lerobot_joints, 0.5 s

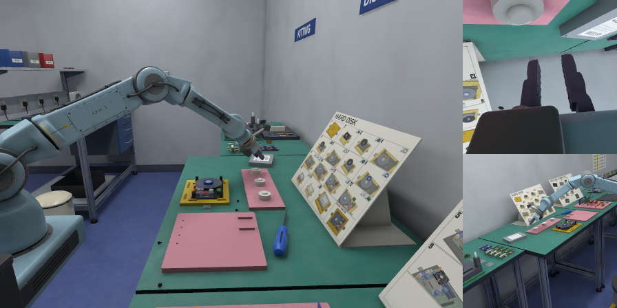R joints 49 61 -11 63 24 15 160, 527 -647 899, 39 -58 -71, 84 54 3, 24. Torso joints 506. Base. Camera -508 -496 1219, 96 -3 -29, -3 -100 0
{"j1.pos": 48.7, "j2.pos": 61.0, "j3.pos": -11.3, "j4.pos": 63.1, "j5.pos": 23.7, "j6.pos": 15.3, "j7.pos": 159.8, "grip.pos": 33, "t1.pos": 505.7, "forward.pos": 0.0, "left.pos": 0.0, "turn_left.pos": 0.0}

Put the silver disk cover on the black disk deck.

{"j1.pos": 50.6, "j2.pos": 79.5, "j3.pos": -12.6, "j4.pos": 33.9, "j5.pos": 41.3, "j6.pos": 11.1, "j7.pos": 173.7, "grip.pos": 33, "t1.pos": 505.8, "forward.pos": 0.0, "left.pos": 0.0, "turn_left.pos": 0.0}
